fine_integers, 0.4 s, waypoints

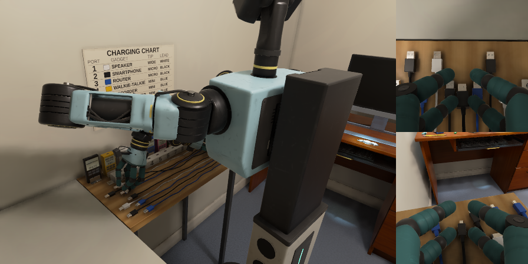R 412 -176 42, -6 -91 -41, -100 7 0, 13, tips 19 -14 131, 19 14 131, -19 15 131, -19 -15 131. L 343 282 53, -6 42 -91, 99 14 0, 17, tips 19 17 131, 19 -16 131, -19 -12 130, -19 15 131. Base. Camera -322 557 579, 68 -60 -42, -65 -76 5
41247,-17570,4214,14484,-15546,9449,1260,1856,-1430,13114,1857,1450,13107,-1857,1521,13090,-1857,-1499,13091,34271,28197,5252,-18223,-21018,-4077,1655,1857,1657,13111,1857,-1618,13126,-1857,-1201,13012,-1857,1509,13109,0,0,0

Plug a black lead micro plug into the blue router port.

41225,-18014,4853,14481,-15550,9452,1271,1857,-1440,13118,1857,1514,13053,-1857,1420,13090,-1857,-1566,13060,34288,28192,5242,-18225,-21020,-4075,1675,1857,1585,13116,1857,-1650,13136,-1857,17,12453,-1857,199,12586,5,-6,-1
